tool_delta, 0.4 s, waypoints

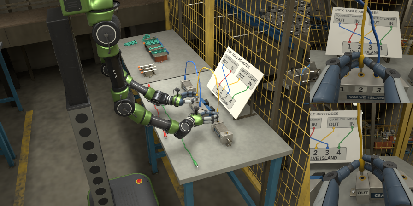R 250 1032 1436, 97 -1 26, 26 -7 -96, 6, tips 0 -12 143, 12 11 146, -12 12 146. L 162 1034 1645, 97 -1 26, 26 3 -97, 6, tips 0 12 143, 12 -11 146, -12 -12 146. Base. Camera 2003, -5 54 84, 100 9 0

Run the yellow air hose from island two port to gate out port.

R500500500500500500494t500529483i500477488m500475487 L500500500500500500494t500473484i500524487m500523488 B500500500
